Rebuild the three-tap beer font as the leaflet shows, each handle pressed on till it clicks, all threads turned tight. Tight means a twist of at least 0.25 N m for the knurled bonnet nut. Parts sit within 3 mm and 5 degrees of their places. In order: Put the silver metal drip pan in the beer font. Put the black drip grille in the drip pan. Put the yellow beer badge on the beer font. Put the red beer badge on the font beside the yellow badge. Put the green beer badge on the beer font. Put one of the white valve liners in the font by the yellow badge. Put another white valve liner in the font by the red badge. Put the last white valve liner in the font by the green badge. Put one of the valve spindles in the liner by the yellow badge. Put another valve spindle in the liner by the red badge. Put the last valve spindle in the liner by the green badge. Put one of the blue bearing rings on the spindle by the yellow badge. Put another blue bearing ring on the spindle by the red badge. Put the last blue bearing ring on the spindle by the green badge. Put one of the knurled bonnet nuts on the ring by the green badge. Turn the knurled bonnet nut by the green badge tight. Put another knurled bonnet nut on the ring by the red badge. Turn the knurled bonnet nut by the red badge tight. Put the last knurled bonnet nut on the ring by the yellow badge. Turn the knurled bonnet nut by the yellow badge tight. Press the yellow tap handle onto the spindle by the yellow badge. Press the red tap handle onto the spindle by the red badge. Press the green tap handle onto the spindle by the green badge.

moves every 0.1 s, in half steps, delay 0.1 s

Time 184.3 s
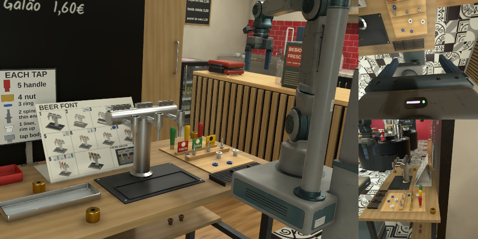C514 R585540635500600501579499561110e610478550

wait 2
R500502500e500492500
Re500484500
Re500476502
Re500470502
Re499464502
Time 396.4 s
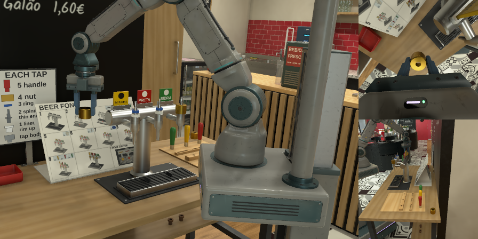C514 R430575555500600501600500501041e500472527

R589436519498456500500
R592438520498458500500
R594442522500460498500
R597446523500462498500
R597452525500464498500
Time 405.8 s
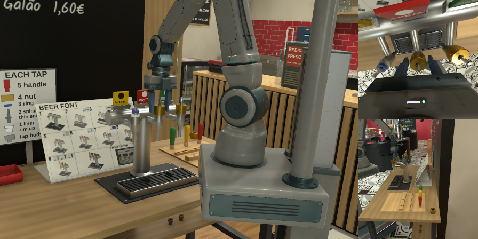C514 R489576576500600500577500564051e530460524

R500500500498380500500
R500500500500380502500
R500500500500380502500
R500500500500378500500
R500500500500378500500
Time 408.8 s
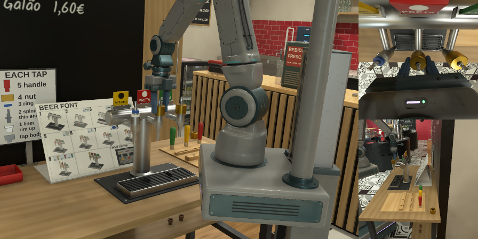C514 R489577575500600500579500561040e530460524

R497500505500622500500e496500501
R499500504500622498500
R499500504500620498500
R499500504500620498500
R501500504500622498500
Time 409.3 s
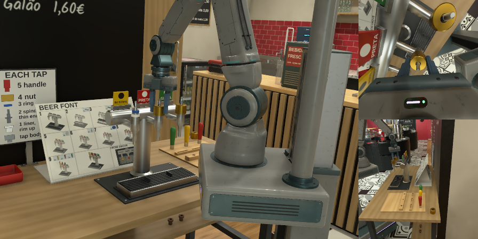C514 R489577575500600500590500455040e528460523

R501500504500622498500
R501500504500620498500
R501500504500620498500
R503500503500622498500
R502500501500622498500
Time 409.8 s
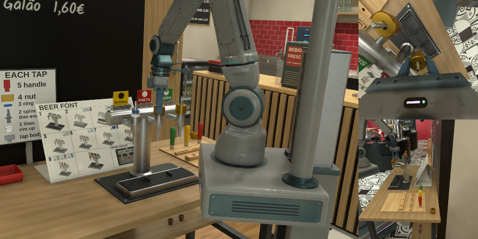C514 R488577576499600500499500400040e526460521

R502500501498604499511
R502500501498520499500
R502500500500432498500
R500500500500388500500
R500500500498380500500
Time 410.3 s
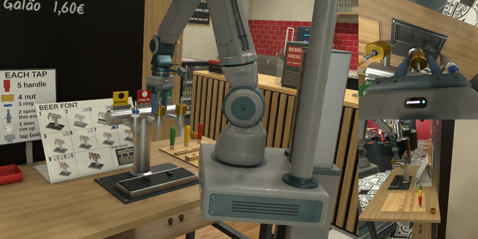C514 R489577576500600500458500409051e524460520

R500500500498380500500
R500500500500378500500
R500498500500378500500
R500498500500380500500
R500500500498380500500
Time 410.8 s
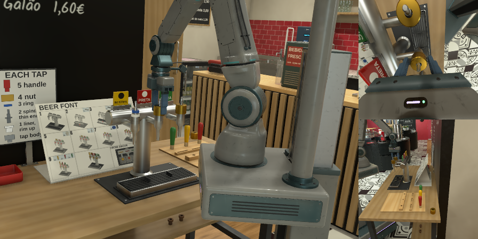C514 R489577576501600500564500423051e527460522

R500500500498380500500
R500500500499378502500
R500500500500378502500
R500500500500380500500
R500500500500380500500
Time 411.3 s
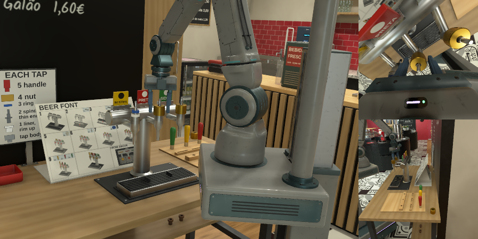C514 R489577576500600500597500525051e529460524

R500500500500380500500
R500500500500380500500
R500500500498378500500
R500500500498378500500
R500500500500380502500
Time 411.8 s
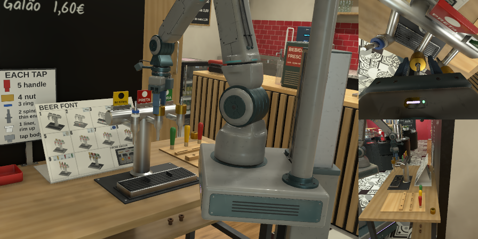C514 R489577576500600500519500598051e531460526

R500500500500380502500
R502500500500380500500
R500500500500380500500
R500500500500378500500
R500500500500378502500
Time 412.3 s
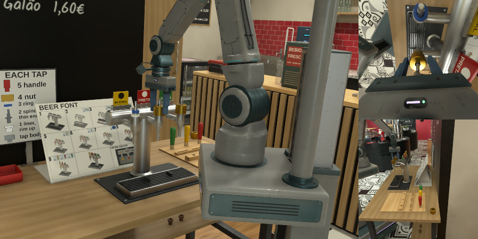C514 R489577576500600500420500560051e532460527

R500500500500380502500
R500498500500388500500
R500500500500430500500
R500500500500474500500
hold
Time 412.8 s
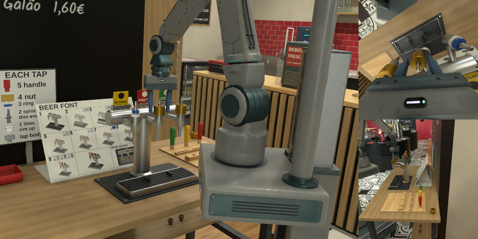C514 R489577576500600500405500467051e533460528

hold
R500500500500550500476
R500500500500600500500
R500500500500620500500
R500500500500622500500
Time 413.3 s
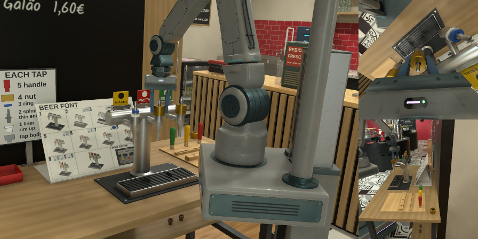C514 R489577576500600500400500501040e533460527

R500500500500622500500
R498500500500620498500
R498500500500620498500
R498500500500622498500
R498500500500622498500
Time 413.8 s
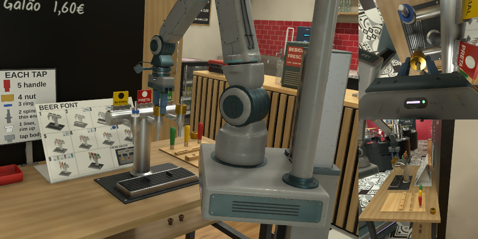C514 R489577576500600500457500590040e532460526

R497500503500620498500
R497500503500620498500
R497500503500622500500
R497500503500622500500
R497500505500620500500
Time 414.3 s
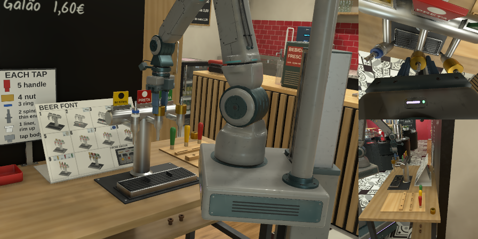C514 R489577575500600500563500577040e530460524

R497500505500620500500
R497500505500622500500
R499500504500622498500
R499500504501620498500e496502499
R499500504501620498500
